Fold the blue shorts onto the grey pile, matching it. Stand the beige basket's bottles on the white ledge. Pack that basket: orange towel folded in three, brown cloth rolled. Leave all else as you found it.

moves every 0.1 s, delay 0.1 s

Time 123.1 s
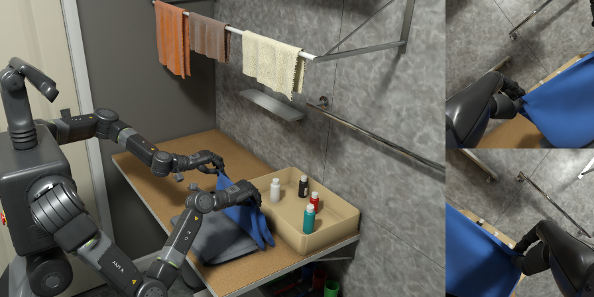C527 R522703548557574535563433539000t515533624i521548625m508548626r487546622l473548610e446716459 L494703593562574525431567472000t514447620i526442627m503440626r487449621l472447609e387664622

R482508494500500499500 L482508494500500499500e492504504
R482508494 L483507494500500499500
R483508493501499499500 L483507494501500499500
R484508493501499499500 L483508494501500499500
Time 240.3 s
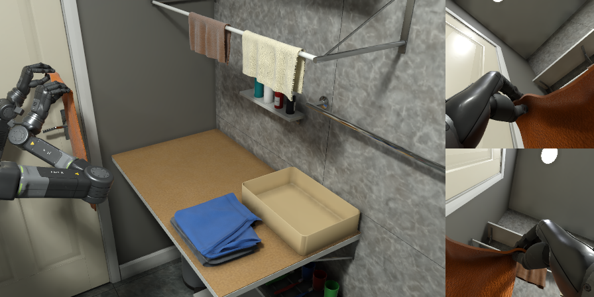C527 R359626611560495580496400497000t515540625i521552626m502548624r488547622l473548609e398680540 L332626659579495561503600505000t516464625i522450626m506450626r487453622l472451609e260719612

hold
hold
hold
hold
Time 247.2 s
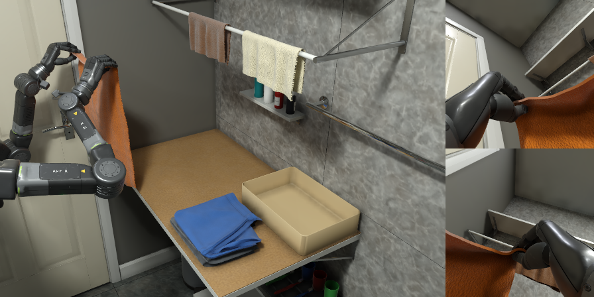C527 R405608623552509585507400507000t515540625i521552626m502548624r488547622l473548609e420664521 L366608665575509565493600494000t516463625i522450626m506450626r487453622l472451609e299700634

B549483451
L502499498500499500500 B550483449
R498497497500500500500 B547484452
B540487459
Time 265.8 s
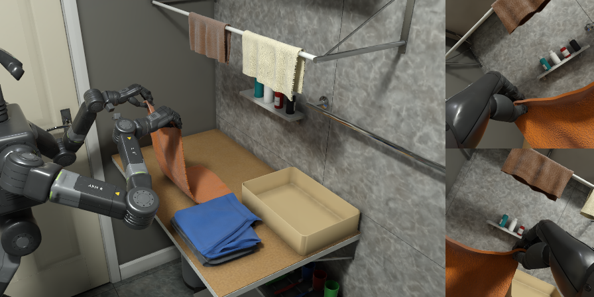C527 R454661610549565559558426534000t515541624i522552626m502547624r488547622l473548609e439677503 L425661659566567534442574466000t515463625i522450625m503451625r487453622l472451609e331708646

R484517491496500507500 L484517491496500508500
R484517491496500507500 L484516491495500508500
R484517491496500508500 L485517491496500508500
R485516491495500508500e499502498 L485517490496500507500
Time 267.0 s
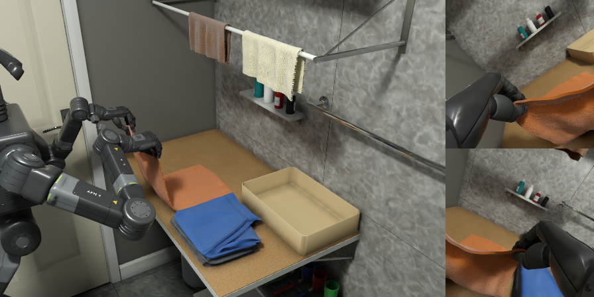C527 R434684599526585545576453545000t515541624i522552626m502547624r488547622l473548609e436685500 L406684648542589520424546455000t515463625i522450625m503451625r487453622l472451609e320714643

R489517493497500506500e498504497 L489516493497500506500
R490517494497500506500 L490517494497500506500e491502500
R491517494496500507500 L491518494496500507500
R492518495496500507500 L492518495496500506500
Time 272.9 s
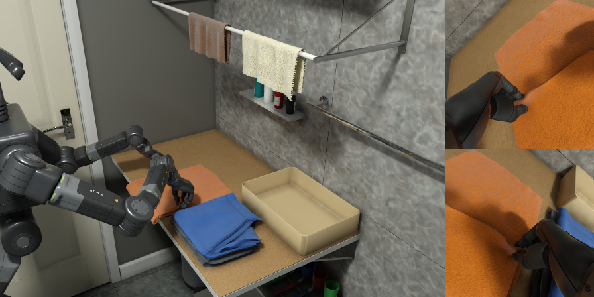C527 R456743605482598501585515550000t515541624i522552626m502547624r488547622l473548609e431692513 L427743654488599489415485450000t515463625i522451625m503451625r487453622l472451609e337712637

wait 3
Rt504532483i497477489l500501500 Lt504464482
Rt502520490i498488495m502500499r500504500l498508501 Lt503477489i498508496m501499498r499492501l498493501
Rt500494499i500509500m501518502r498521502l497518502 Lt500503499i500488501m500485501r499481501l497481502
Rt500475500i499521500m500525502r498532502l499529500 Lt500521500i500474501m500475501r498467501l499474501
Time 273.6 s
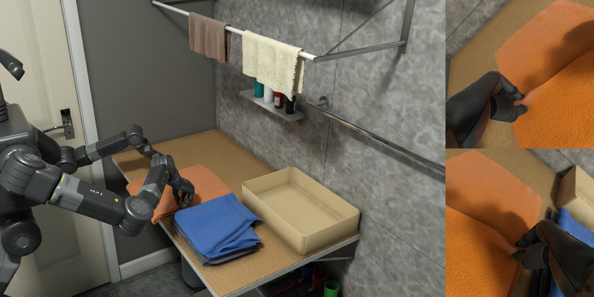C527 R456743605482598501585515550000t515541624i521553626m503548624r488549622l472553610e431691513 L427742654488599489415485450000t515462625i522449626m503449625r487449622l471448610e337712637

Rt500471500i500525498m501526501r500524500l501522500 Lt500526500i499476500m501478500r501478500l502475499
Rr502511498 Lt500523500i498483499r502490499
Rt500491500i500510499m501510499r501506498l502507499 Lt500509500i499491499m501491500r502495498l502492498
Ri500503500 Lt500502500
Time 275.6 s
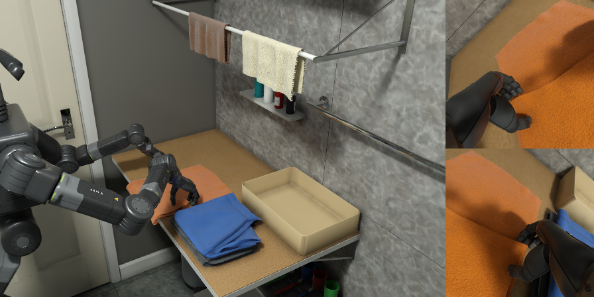C527 R458742606482598501585515550051t515514624i521580625m504580625r487580622l473582609e432691514 L429741655488599489415485450050t515486625i521421626m504420626r488420621l472418609e338711637

R512490507501500498500 L512491506501500497500
R512489508502500496500 L513489507502500497500
R514487508503500495500 L513487508502500496500
R513486508503500496500 L513486508503500496500
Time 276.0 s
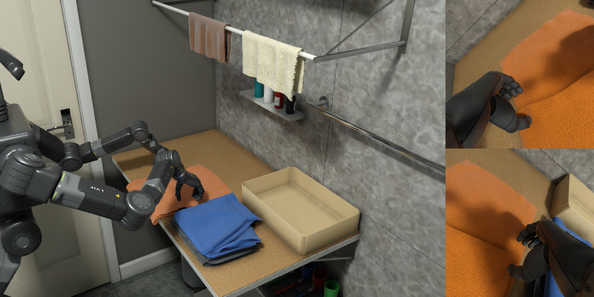C527 R463738609485599504586511550051t515514624i521580625m504580625r487580622l473582609e432689517 L434738658492599491414489450050t515486625i521421626m504420626r488420621l472418609e342709638

R513485507502500496500 L512485508503500496500
R511485507502500496500 L512485507503500496500
R510486506502500496500 L510486507502500496500e504491508
R508488505502500496500 L508487506502500496500e502489513
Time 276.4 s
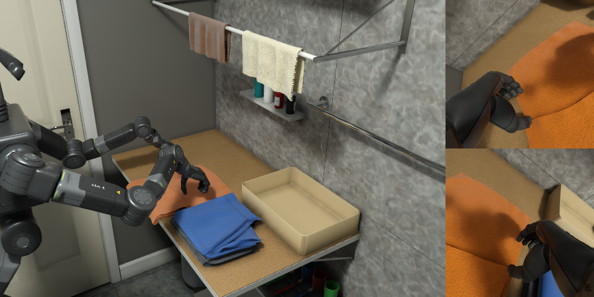C527 R469732613491599507586504551051t515514624i521580625m504580625r487580622l473582609e433686520 L441732662498600495413496450050t515486625i521421626m504420626r488420621l472418609e346705640

R507489504502500497500 L506489505e501491510
R505490504502500498500 L505490503501500497500e503494504
R503493502 Le502498501
L501496500
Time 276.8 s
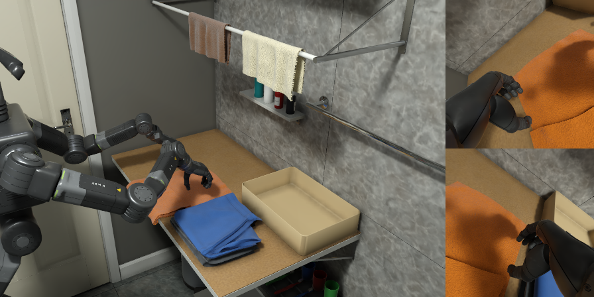C527 R472728615494599509586500551051t515514624i521580625m504580625r487580622l473582609e434685520 L443729664502600497413500450050t515486625i521421626m504420626r488420621l472418609e346702643

hold
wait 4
R499499499 L498499499
hold
hold
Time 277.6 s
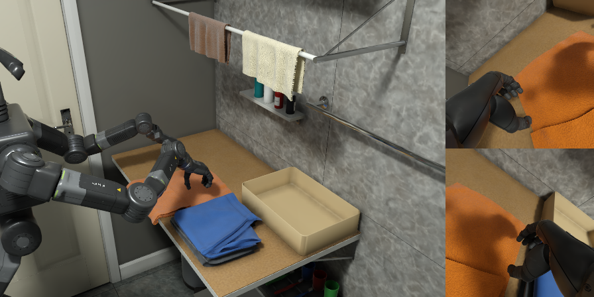C527 R472728615494599509586500551051t515514624i521580625m504580625r487580622l473582609e434684520 L443728664502600497413500450050t515486625i521421626m504420626r488420621l472418609e346702643

R499499499
hold
R499499499
B504500500
B514500500
B526500500
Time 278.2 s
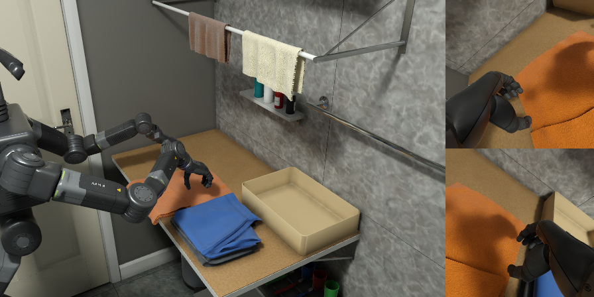C527 R472728615495599509586500551051t515514624i521580625m504580625r487580622l473582609e436685522 L443728664502600497413500450050t515486625i521421626m504420626r488420621l472418609e348702644

B538500499
B544500499
B545501500
B538501500
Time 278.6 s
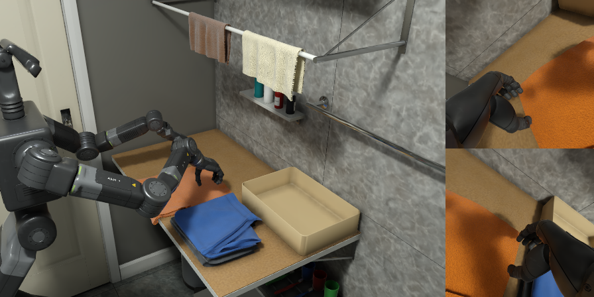C527 R485728622495599509586500550051t515514624i521580625m504580625r487580622l473582609e447685528 L456728672502600497413500450050t515486625i521421626m504420626r488420621l472418609e359702651

B529500500
R495495497500500499500 B515500500
hold
R496497497
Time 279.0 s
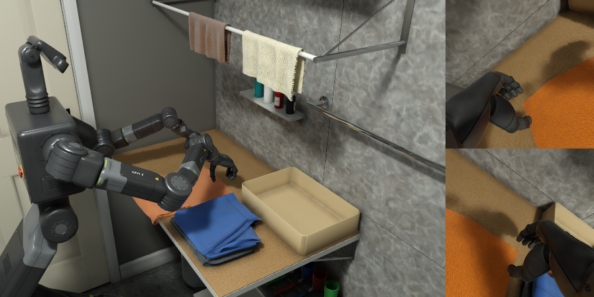C527 R497729630494599509586500550051t515514624i521580625m504580625r487580622l473582609e458685535 L468729679502600497413500450050t515486625i521421626m504420626r488420621l472418609e370703658

hold
hold
hold
hold
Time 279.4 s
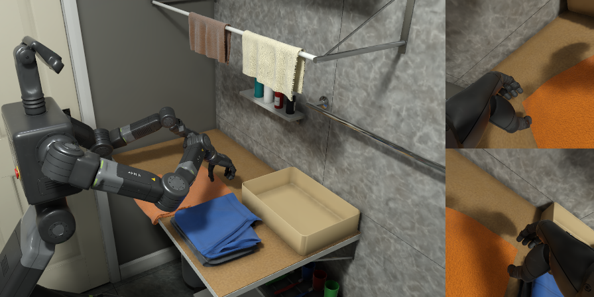C527 R495728629495599509586500550051t515514624i521580625m504580625r487580622l473582609e458685535 L466728678502600497413500450050t515486625i521421626m504420626r488420621l472418609e370702658

hold
hold
hold
hold
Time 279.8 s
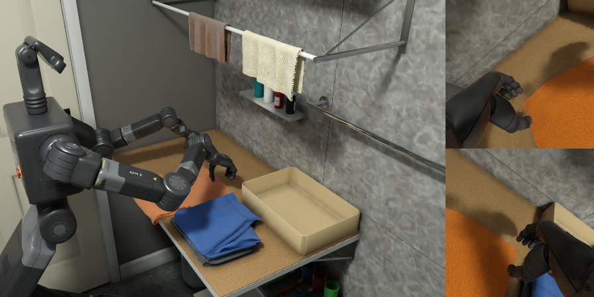C527 R496728629495599509586500550051t515514624i521580625m504580625r487580622l473582609e458685535 L467728678502600497413500450050t515486625i521421626m504420626r488420621l472418609e370702658

R502502501t500503500i500497500m500497500r500497500l500497500 L501502501t500497500i500503500m500503500r500503500l500503500
R504505502499500500500t500504500i500498500m500499500 L503505502t500494499m500502499
R505508503498500499500t500512499i500495500m500498500 L504508503501500501500t500498500i500502500m500502500r500502500
R506509504498500499500t500501500i500500501m500501500 L505509503t500495499i500503499m500502499r500501500
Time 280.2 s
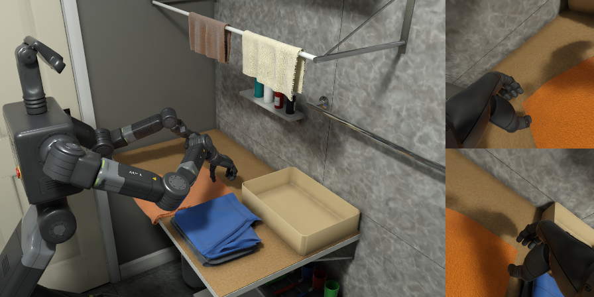C527 R497730630495600508586500550047t515516624i521578625m504578625r487578622l472579609e457685536 L468730679502600497413500450046t515483624i521423626m504422625r488422621l472420609e370702657

R507511504498500499500t500507499i500496500m500497500 L505511503501500501500t500501500i500501500m500501500
R507513504497500499500t500496500i500501500m500498500 L505513503
R505515503497500498500 L504515503501500501500
R504515502497500498500i500501500 L503516503
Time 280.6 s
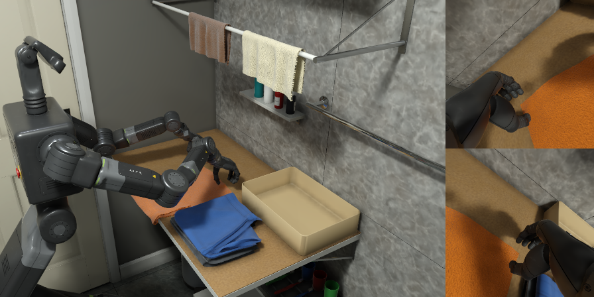C527 R500736632496600504586501550040t515521624i521575625m504576625r487577622l472579609e455685542 L470735681500600498413499450043t515482624i521424626m504424625r488423621l472421609e373701656

R502516501498500499500 L502516502501500501500
R501515501498500499500 L501515500
R500514500 L500513499
R499511499 L499512499
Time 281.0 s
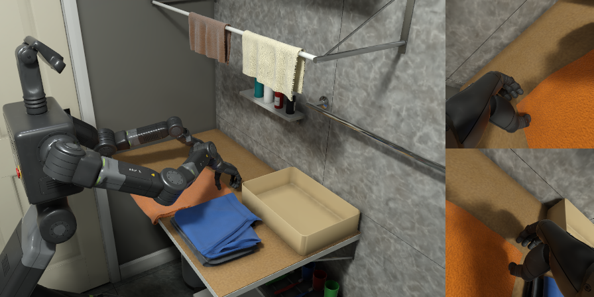C527 R501742632498600501586502550043t515518624i521576625m504576625r487577622l472579609e453686545 L471742682499600499413498450044t515482624i521424626m504424625r488423621l472421609e374702655

R499510499 L498510499
R499508499 L499508499
hold
R499502499t500499501
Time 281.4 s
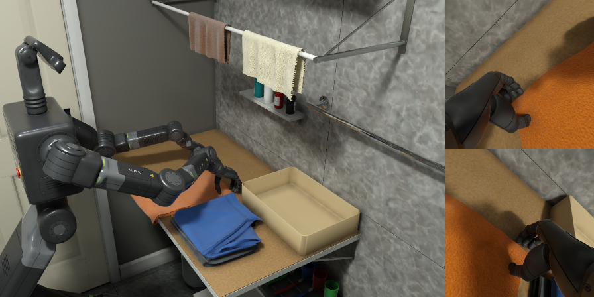C527 R501746632498600501586502550043t515518624i521576625m504576625r487577622l472579609e452687546 L471746682499600499413498450043t515482624i521424626m504424625r488423621l472421609e373703654

L499502500
Lt501500501i500499500
hold
R499502498t500505500i500495500m500496501r500495500l500494500 L498502499t500496500i500505499m500505500r500505500l500506500
R498502498 L497502498t500495500i500506500
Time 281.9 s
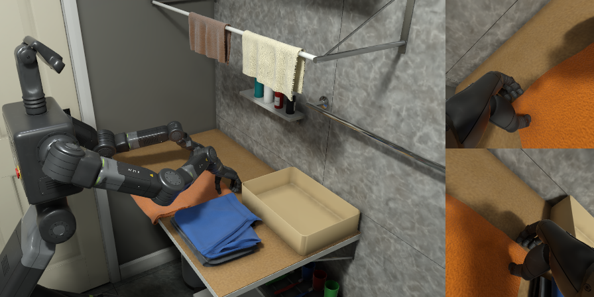C527 R501746632498600501586502551043t515518624i521576625m504576625r487577622l472579609e452687546 L471746682499600499413499450044t515483625i521424626m504424625r488423621l472421609e374702654

R497502497i500495500m500496500r500495500l500494500 L496502498t500495500l500506500
R497502497t500505500i500495500m500494500r500495500l500495500 L496502499t501495500i500504500m500505500r500504500l501506500
R497502497t501505500i500495500m500494500r500495500l500495500 L496502499t501495500i500505500r500504500l501505500
R497502497t500505500i500495500r500495500l500495500 L496502498i500506500m500504500r500504500l500505500
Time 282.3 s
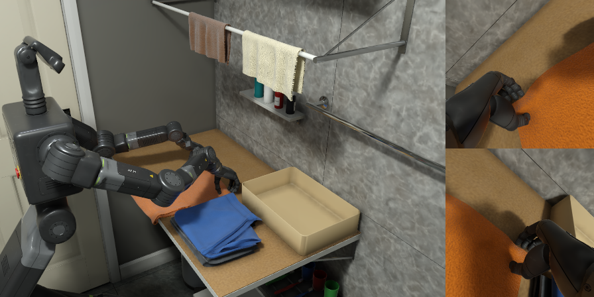C527 R500746632498600501586502551034t515522624i521570625m504571625r487571622l472572609e452688545 L470746681499600499413498450035t514479624i521429626m504429625r488428621l472428609e373703654

R497502497t500505500i500495500m500494500r500495500l500495500 L496502498t500495500m500505500r500504500l500505500
R497502497t500505500i500495500m500494500r500495500l500495500 L496502498t501495500i500506500r500504500l500505500
R496502496t500505500i500495500m500494500r500495500l500495500 L496502498t501495500i500506500m500505500r500504500l500505500
Rt500506500i500494500m500494500r500495500l500495500 L496502498t501495500i500506500m500505500r500504500l500505500
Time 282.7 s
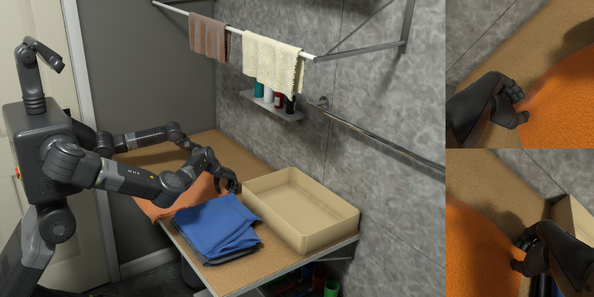C527 R499746631498600501586502551022t515526625i521564626m504564626r487565622l472565609e453688544 L469746681499600499413498450024t514474624i521435626m504435625r488433621l472435609e372704654

R497503497t500505500i500494500m500494500r500495500l500495500 L496502498t500495500i500506500m500505500r500504500l500505500
R497503497t500505500i500494500m500494500r500494500l500495500 L496502498t500495500i500507500m500505500r500504500l500505500
R497503496t500506500i500494500m500494500r500494500l500495500 L496502498t500495500i500507499m500505500r500504500l500505500
R497503496t501506500i500493500m500494500r500494500l501495500 L496502498t500495500i500508499m500505500r500504500l500505500
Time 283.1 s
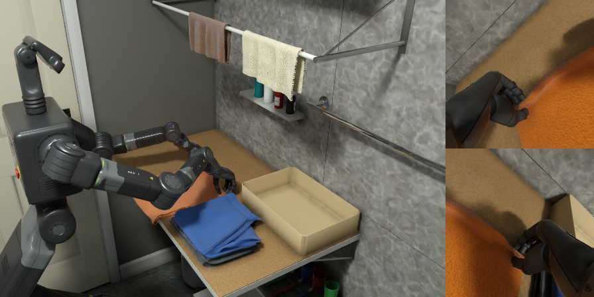C527 R498746631498600501586501551011t514532625i521558626m504557626r487558622l472559609e453689543 L468746680499600499413499450013t515469624i521441626m504440625r488438621l472441609e371705654

R497503497t500506500i500492499m500493499r500494500l501495500 L496502498t500495500i500508499m500505500r500504500l500505500
Rt500508499i500495498m500492498r500494500l500495500 Lt500494500i500507499m500506500r500504500l500505500
Rt500505499i499493498m500497498r500494500l500494500 Lt500494500i500508498m500506500r500504500l500505500
Rt502518494i498486495m500493497 L497503499500499501500t500498500i500504499m500507499r500504500l501504500
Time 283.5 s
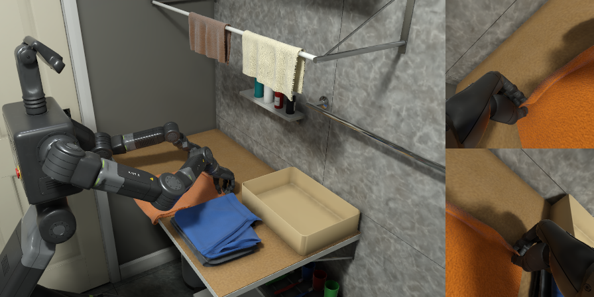C527 R498746631498600501586501551005t515534626i522556627m504552627r487551622l472553609e453689542 L468746680499600499413499450006t515466625i521446627m504444626r488443621l472447609e370705654

Rt503530488i498479492m501491495 Lt500498499m500508499r500504500
Rt505537482i497474489m501488494 Lt501488496i499509497m500505497r500508500
Lt502475491i498515494m500508495
Lt504464484i497521491m501510493
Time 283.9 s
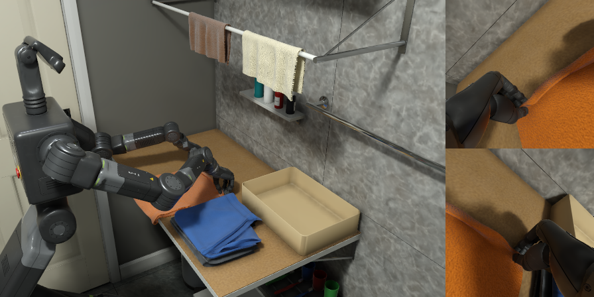C527 R498746631498600501586501551001t514538625i518554626m504552627r487547622l472549609e453689542 L468746680499600499414499450004t515467625i522448626m504447627r488448622l473451609e370705654

Rt505535482 Lt505462482i497522490m501512494
Rm502488493
hold
R497503498 L498502499
R496498497 L497498499500500500500
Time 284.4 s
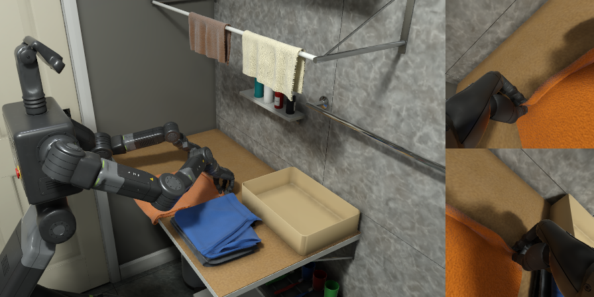C527 R498746630498600501586501550000t515538625i523553626m502552626r487547622l472549609e453689542 L467746680499600499414499449002t515464625i521449626m505446627r488453621l473451609e370705654

R495493496501500500500m503488494 L496493498m500512493
R496488496e505496491 L495487498501500499500
R496484496502500499500 L495483497501500498500
R495481496503500498500 L494482497502500497500
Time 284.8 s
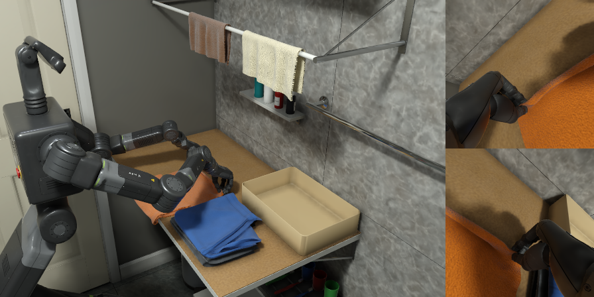C527 R497743629499600502586500550000t516538625i523553626m506552627r487547622l472549609e454689539 L466743679500600500414500449001t514464625i520449626m503446627r488453621l473451609e368706655

R493481496503500497500 L493481496502500497500
R492480495503500497500 L492480496502500496500
R491479494503500497500 L491479495502500496500
R490479493503500496500 L489479494502500496500
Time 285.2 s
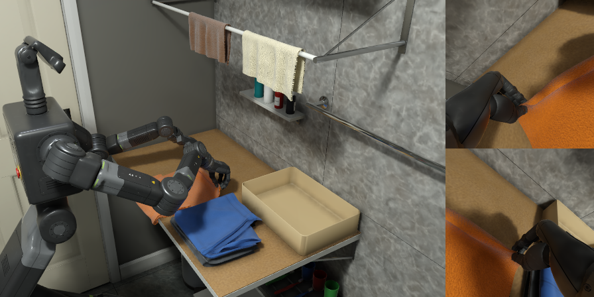C527 R494734628503600507586493550000t516538625i523553626m506552627r487547622l472549609e456688533 L463734677505600503414506449001t514464625i520448626m503446627r488453621l473451609e364708656

R488480492503500496500 L488479493503500495500
R487481492503500496500 L487481493503500495500
R487482492504500495500 L487482493503500495500
R487484492503500495500 L486484493502500496500
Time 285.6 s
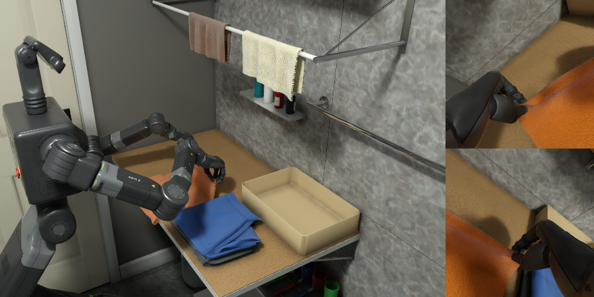C527 R489726625510599512586485550000t516538625i523553626m506552627r487547622l472549609e457689527 L459726675513599508415515450001t514464625i520448626m503446627r488453621l473451609e358710656

R487486492503500496500e502498489 L486486493502500496500
R487488493503499497500 L487487493503500496500
R488489493502499497500 L488489493502500496500
R488491493502500497500 L488491493502500497500
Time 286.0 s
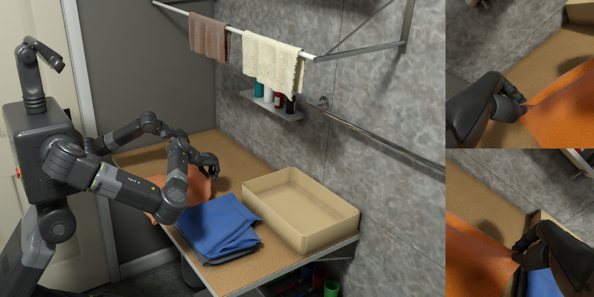C527 R484722622514598516584479549000t516538625i523553626m506553627r487547622l472549609e457689523 L454722672518598511416521451001t514463625i520448626m503446627r488453621l473451609e354712656

R490491494502500497500 L489492494502500498500
R493495496 L493494496
L497497498500501499500
hold
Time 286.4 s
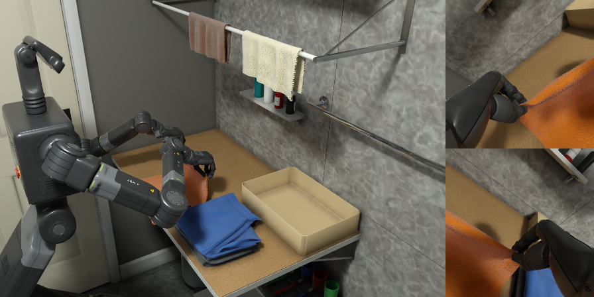C527 R481719620518597518584475549000t516538625i523553626m506553627r487547622l472549609e457689521 L451719670520597513416524451001t514463625i520448626m503446627r488453621l473451609e350713656

R500499500 L500500500500500500500
hold
hold
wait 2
R494496496501500499500 L494495496501500498500e494500503
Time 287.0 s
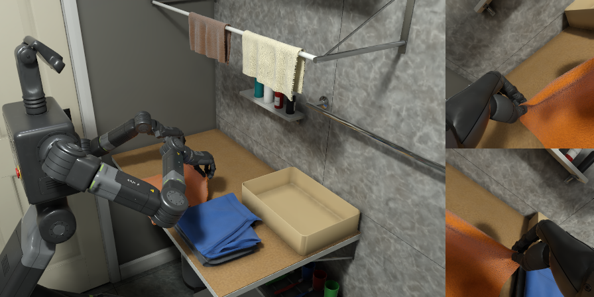C527 R481719621517597518584476549000t516538625i523553626m506553627r487547622l472549609e457689521 L451719671521597512416524451001t514463625i520448626m503446627r488453621l473451609e350714656

R488492493502500498500 L488492494502500497500
R485491491502500497500 L485492492502500497500
R485492491502500496500 L485492492502500497500
R485494492502500497500 L485493492502500497500
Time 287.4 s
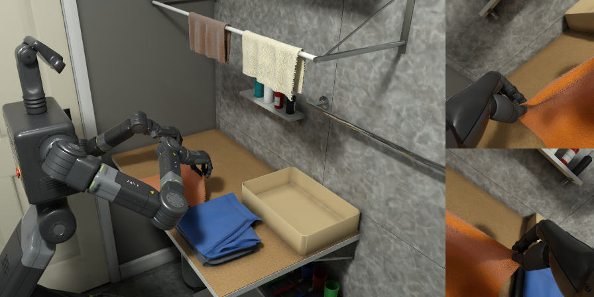C527 R478717619520596520583473548000t516538625i523553626m506553627r487547622l472549609e457690518 L447717669524596514417528452001t514463625i520448626m503446627r488453621l473451609e346714657

R485495492503500497500 L485494492502500496500
R485495492503500497500 L485495492502500496500
R484496491502500496500 L484496491502500497500
R483496490502500496500e498502492 L483497490502500497500
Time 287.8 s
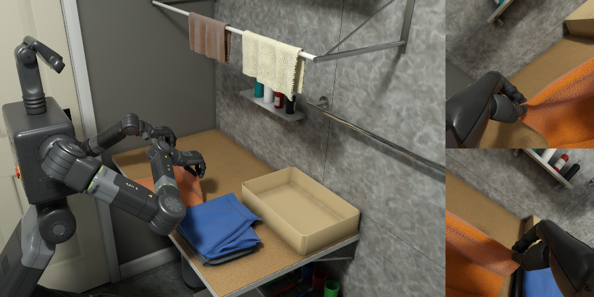C527 R472715615524594524582467547000t516538625i523553626m506553627r487547622l472549609e455692515 L442715665529594517419533453001t514463625i520448626m503446627r488453621l473451609e340716656

R483499490503499496500e498503491 L483498490502500496500
R482500490503499496500 L482500490502500496500
R481502490503500496500 L481502490503500496500
R481503490503500496500 L481503490503500495500
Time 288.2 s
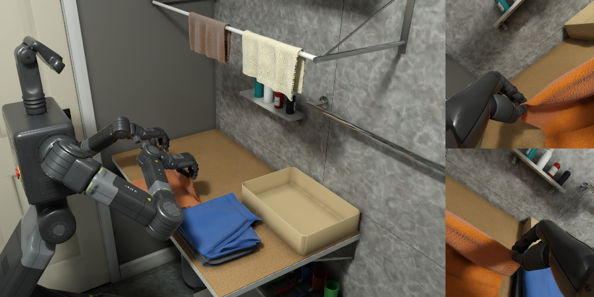C527 R465714612530591528579460546000t516538625i523553626m506553627r487547622l472549609e454694511 L435714662534592520420539454001t514463625i520448626m503446627r488453621l473451609e332719654

R480506489503500496500 L480506489503500495500
R481507489503500496500 L480507490503500495500
R481508489503499495500 L481508490503500495500
R482508490503499495500e492507490 L482508490502500495500
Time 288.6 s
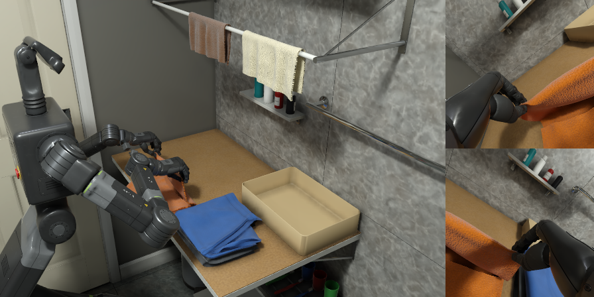C527 R457716607535588532577454544000t516538625i523553626m506553627r487547622l472549609e450699508 L427716657540589524423547456001t514463624i520448626m503446627r488453621l473451609e320720649

R483509491503500496500e491507491 L483509490502500496500
R484511491503500496500e490508492 L484511491503500496500
R484513491503500496500 L485512491503500495500
R485513492502500496500 L485513492503500495500
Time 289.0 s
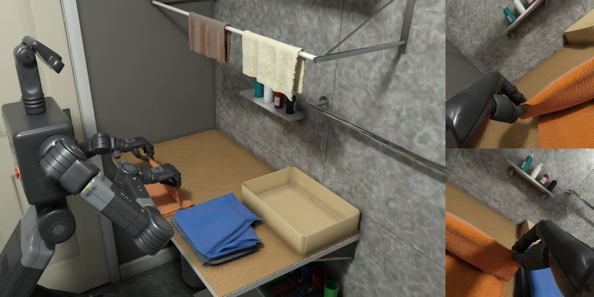C527 R451720603540584536573447543000t516538625i523553626m506553627r487547622l472549609e446702504 L420720654546585527427553457001t514463624i520447626m503446627r488453621l473451609e307720643

R486514493502500495500 L486514493502500496500e474496484
R488515493502500495500 L488516494502500496500e476496483
R489516493502500496500 L489516494502500496500e478496481
R490515494502500497500 L490515494502500496500e481496478
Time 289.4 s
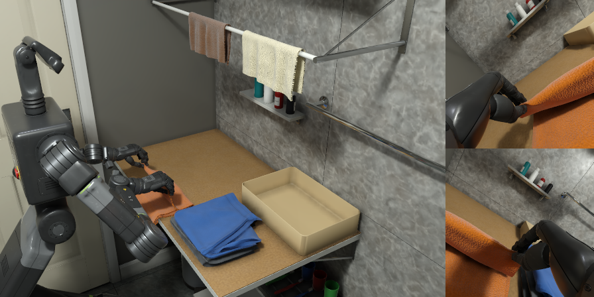C527 R445726600546580539569441541000t516538625i523553627m506553627r487547622l472549609e442706501 L414726650551581530430559459001t514462624i520447626m503446627r488453621l473451609e296719636

R491515495502500497500 L491515495502500497500e483497478
R492515496502500497500 L492515495502500497500e486498478
R494515496502500497500 L493515496502500497500e489498478
R494515496502500497500 L494515497502499497500e491498476
